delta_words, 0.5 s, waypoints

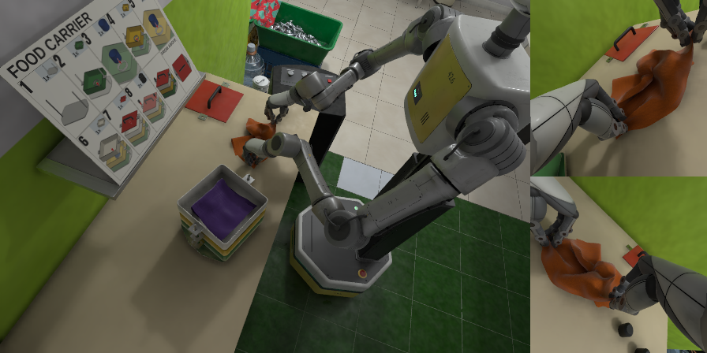R 164 944 901, -1 100 0, -100 -1 10, 0, tips 16 39 136, 26 51 135, 7 55 137, -11 51 132. L 91 981 716, -1 100 1, 81 1 -58, 0, tips 16 -38 135, 24 -53 135, 6 -54 136, -11 -51 131. Base. Camera 1817, 11 83 54, 99 -14 0

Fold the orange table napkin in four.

R right 0t503524491i497491496m500492496r500500500 L up 32 near 1 tipaway 0t502479492i498511495m500507497r500500500 B500500500
